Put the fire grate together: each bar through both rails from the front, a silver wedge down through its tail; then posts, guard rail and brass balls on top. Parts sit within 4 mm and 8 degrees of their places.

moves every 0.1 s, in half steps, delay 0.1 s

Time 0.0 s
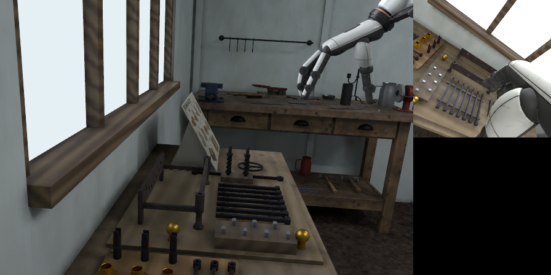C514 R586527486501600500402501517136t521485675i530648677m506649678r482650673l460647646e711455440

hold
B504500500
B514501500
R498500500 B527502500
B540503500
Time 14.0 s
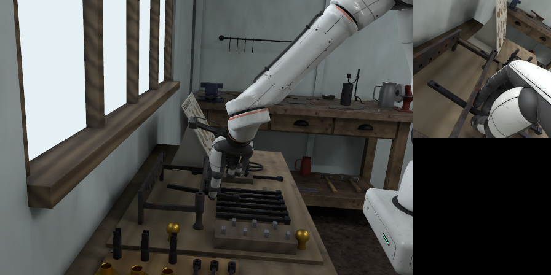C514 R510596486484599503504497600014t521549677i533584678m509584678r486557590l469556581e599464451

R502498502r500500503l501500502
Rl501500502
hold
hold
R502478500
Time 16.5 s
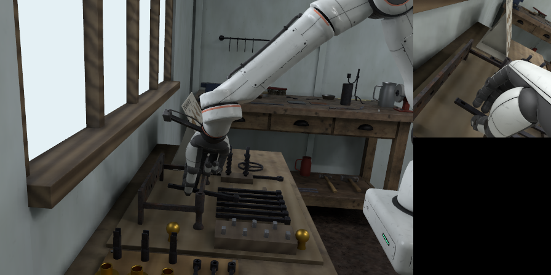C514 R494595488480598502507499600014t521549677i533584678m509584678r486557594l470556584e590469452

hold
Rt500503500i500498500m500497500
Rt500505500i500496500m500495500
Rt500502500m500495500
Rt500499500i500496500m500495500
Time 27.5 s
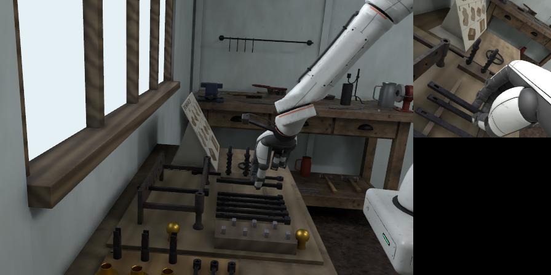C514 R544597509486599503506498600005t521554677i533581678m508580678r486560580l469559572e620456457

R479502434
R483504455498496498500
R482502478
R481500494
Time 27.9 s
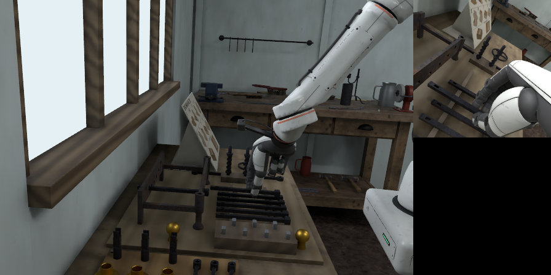C514 R539597494487599504503496600005t521554677i533581678m508580678r486560580l469559572e618457453

R488500499
hold
hold
hold
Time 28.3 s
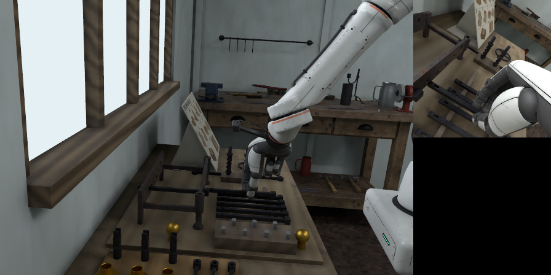C514 R537598493487599503503497600005t521554677i533581678m508580678r486560580l469559572e616457453

R500498500500500502500
R498500500
R496500500
R494498501
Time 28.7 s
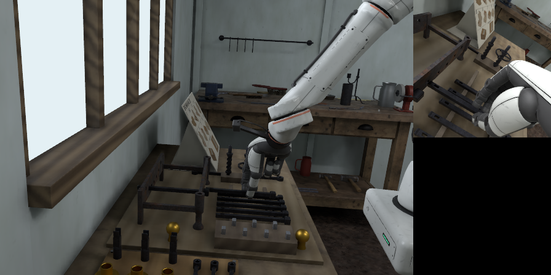C514 R536598493486599503503497600005t521554677i533581678m508580678r486560580l469559572e616457453

R494496501m500489495r499501499
R496498500
R498498500
hold
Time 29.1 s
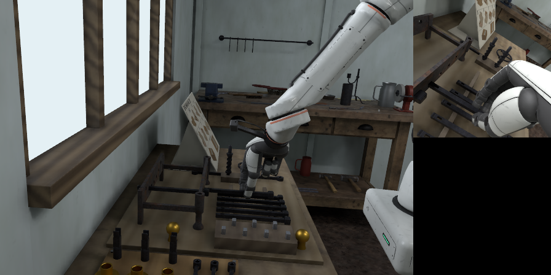C514 R535598493486599503503497600005t521554677i533581678m509579678r485560579l469559572e615458453

hold
hold
R482498502t500518494r500501500
R462498504
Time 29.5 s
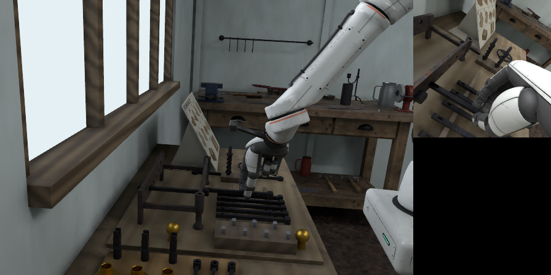C514 R534598493486599503503497600005t521554677i533581678m509579678r485561579l469559572e615458453

R446498506502500500500
R438498504
R430498505
R434498505
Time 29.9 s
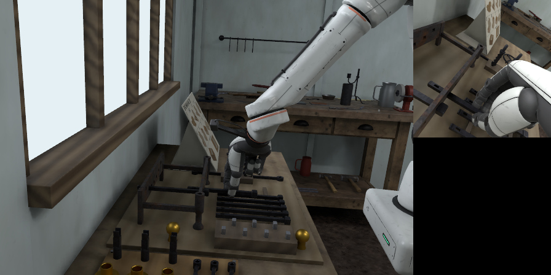C514 R522598494487599504503496600005t521554677i533581678m509579678r485561579l469559572e606460454

R446496504
R460498504t500514495i499493498m499492496
R480498502t500505499i500498500m500497499
Rt500499500i500501500m500501500
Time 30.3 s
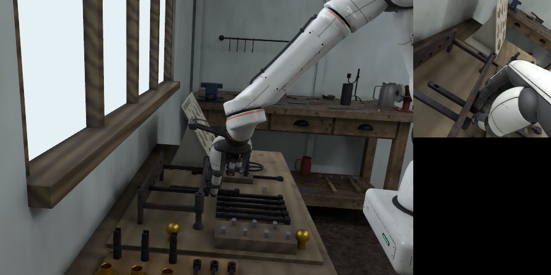C514 R510598495487599504503496600005t521554677i533580678m509579678r485561579l469559572e598464454

Rt500499500i500502500m500501500
Rt500499500i500502500m500502500
Rt500498500i500502500m500502500
Rt500497500i500503500m500503500
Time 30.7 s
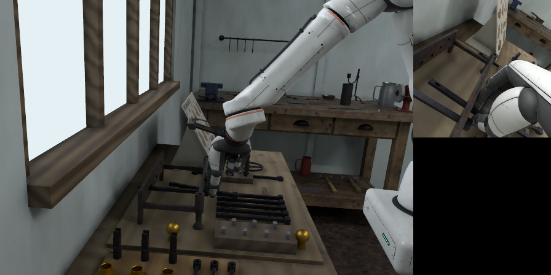C514 R510598495486599504503496600010t521551677i533583678m509582678r485561579l469559572e597465454

Ri500501500r500500501l500500501
Ri500499500r500499502l500499502
Rr500499502
Rr500499502l501499502
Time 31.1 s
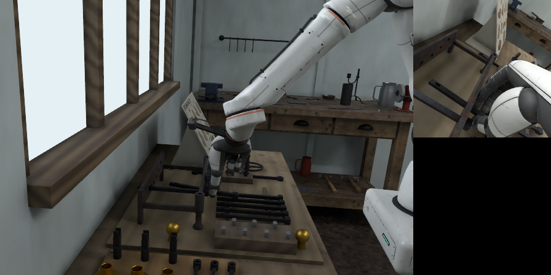C514 R510598495486599504503496600014t521549677i533584678m509584678r486560581l468559574e597465454

hold
hold
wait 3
R502478502
R502454502
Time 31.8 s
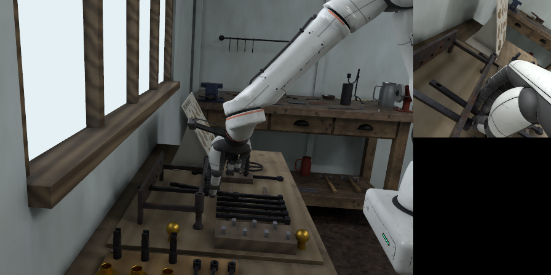C514 R510598495486599504503496600014t521549677i533583678m509584678r486560583l469558575e597465454

R502428500498500502500i500501500r500499503l500500502
R500410500498502502500r500497504l500500503
R500400502r500497505l500500504
R498396502498502502500r500498505
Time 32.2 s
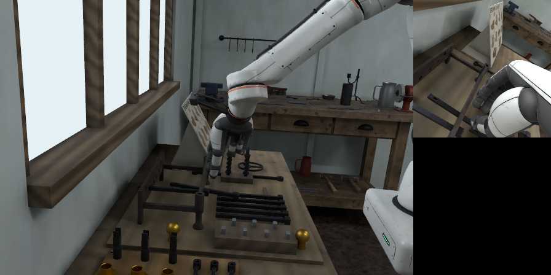C514 R510581495485599503504497600014t521549677i533584678m509584678r486557586l468558578e606460454

R492404503r500500503l501500502
R488418503500502502500r500500503l501500502
R482442504r500500503l500500502
R478470502l500500502
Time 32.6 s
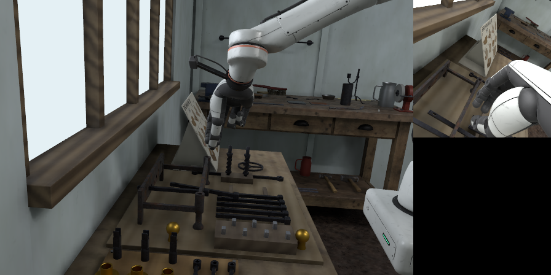C514 R508561495483599503505498600014t521549677i533584678m509584678r486556591l469558581e616457454

R476504504498500500500r500501502l500499502
R472530505498500502500l501499501
R470558505500502502500l501499501
R468580505500502504500l501499501
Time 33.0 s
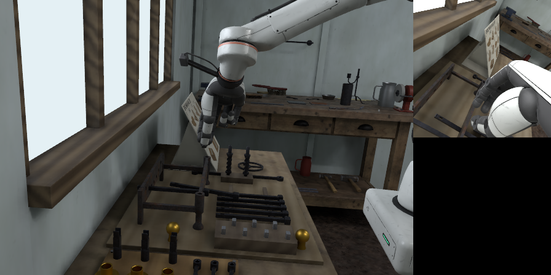C514 R502564496483599502505499600014t521549677i533584678m509584678r486557593l469557583e611459454

R470592505498502504500
R476594504498502504500l501499501
R484588504
R492578501500502504500
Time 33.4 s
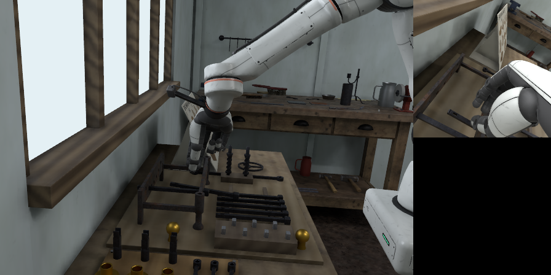C514 R495584497482598502507499600014t521549677i533584678m509584678r486557593l470556584e598465455

R498558500
R502540500
R502522500
hold
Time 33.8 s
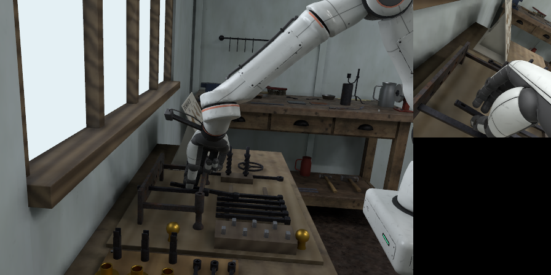C514 R494596497480598502508499600014t521549677i533584678m509584678r486557594l470556584e590469456

R502498502
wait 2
R502498500
Rt500500499
R504498500
hold
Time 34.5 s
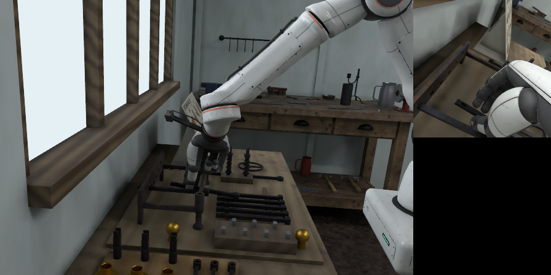C514 R494596497480598502508499600014t521548677i533584678m509584678r486557594l470556584e589469456

R502498500
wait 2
Rt500504501i500495500m500494500
hold
Rt500505500i500495500m500494500
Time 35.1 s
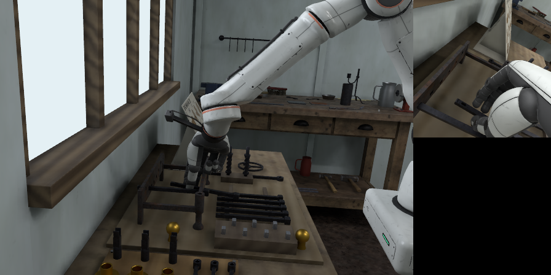C514 R495596497480598502508499600013t521549677i533583678m509583678r486557594l470556584e589469456

Rt500502499i500499499m500499499
Rt501509497i499496499m499496498r500500499l500500499
Rt502517494i499493497m499493496r500500496l500500496
Rt502521493i498490497m499490496l501500496
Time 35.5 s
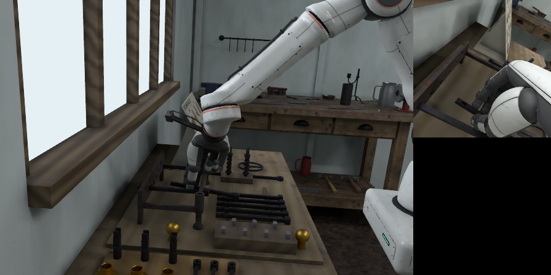C514 R495596497480598502508499600006t521552677i533580678m509579678r486557593l470556584e589469456

Rm499490495r500500496l501501496
R494498501499498494500r500500496l501501496
R482500500499496486500r500500496
R468504499496496482500r500501496l500501497
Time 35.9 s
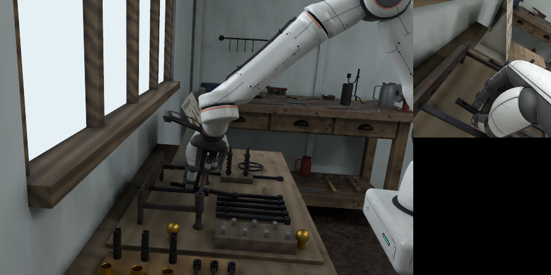C514 R494597497483599502507499600005t521553676i533579678m508578678r486557587l470557578e589470456

R458502502497498486500r500501496l500501497
R456500503
R460498502500500498500r499501497l500501497
R474498503
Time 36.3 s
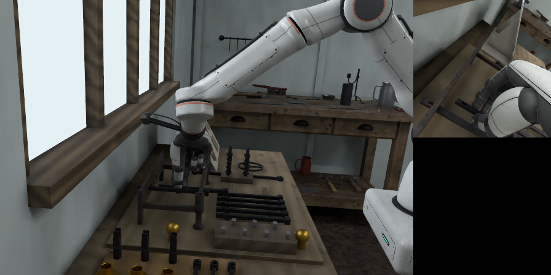C514 R485597497492600500506500600005t521553676i533579678m508578678r486558583l470558575e580476456

R488498501r499502498l500501498
hold
hold
Rr500502499
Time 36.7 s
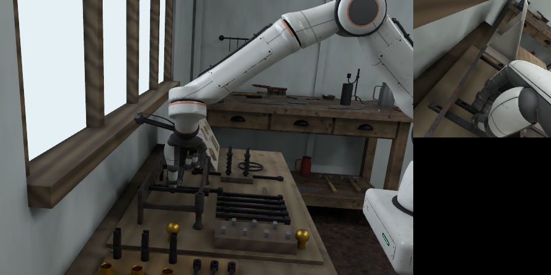C514 R482597497492600500505500600005t521553676i533579678m508578678r486559581l469559573e578479456

hold
R498498502
R496498502500502498500
R496498500
R494498501
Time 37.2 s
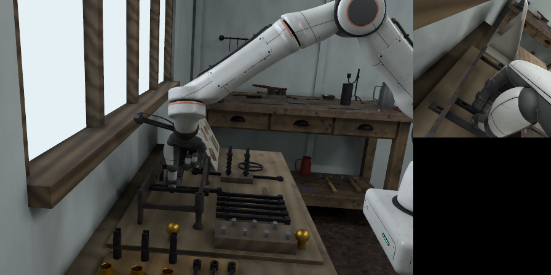C514 R482598497492600500506500600005t521553676i533579678m508578678r486561580l469559572e577479457

R494496501
R496498500
hold
hold
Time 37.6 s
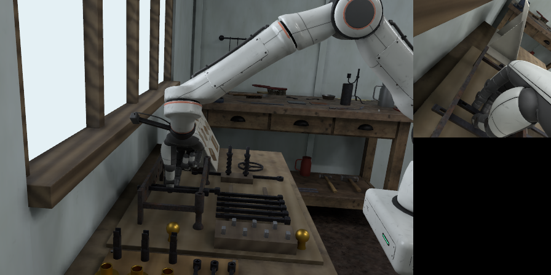C514 R480598497493600500506500600005t521553676i533579678m508578678r486561580l469559572e576480457

hold
R490498503
R480498502
R474498503
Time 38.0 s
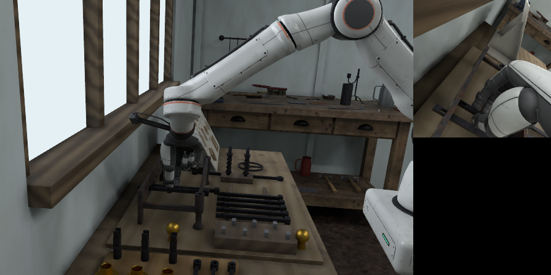C514 R479598497493600500506500600005t521553676i533579678m508578678r486561580l469559572e575481457

R474498503
R480498502
R490498501
R494498501
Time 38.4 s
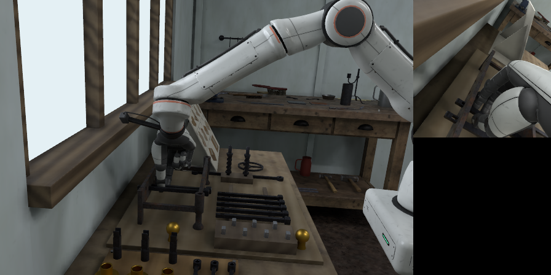C514 R474598498493600500506500600005t521553676i533579678m508578678r486561580l469559572e572485457

Rt502515495i499493497m500493497
Rt501505499i500498499m500498499
R500498500t500499500i500501500m500501500
Rt500499500i500501500m500501500
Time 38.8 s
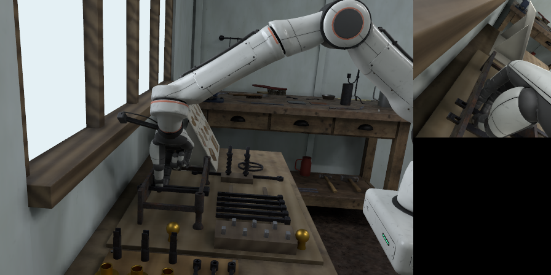C514 R473598498493600500506500600005t521552677i534579678m509579678r486561580l469559572e571485457

Rt500499500i500502500m500502500
Rt500498500i500503500m500502500
hold
Rt500497500
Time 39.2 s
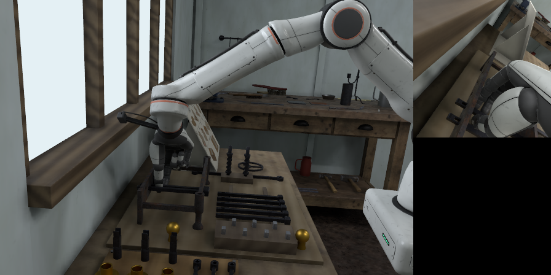C514 R472598498493600500506500600009t520551677i533581678m509581678r486561580l469559572e571486457

hold
Rt500497500i500501500
Rt500496500
Rr501500500l499500500
hold
R502494500t500496501
R502476500
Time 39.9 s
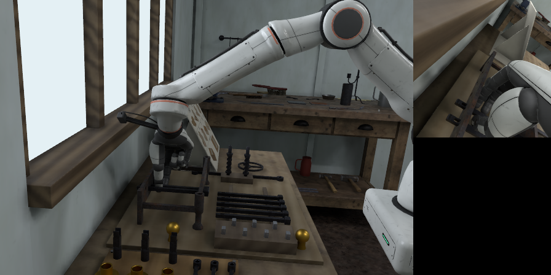C514 R472598498493600500506500600012t521549676i533583678m509582678r487561580l468559572e571486457

R504454500t500495501i499501500m500501499r499500500l501500500
R512428501t500499500i500501500
R523412504500500502500t500502500m500502500r499499501l501499501
R537414508r500499502l502497504
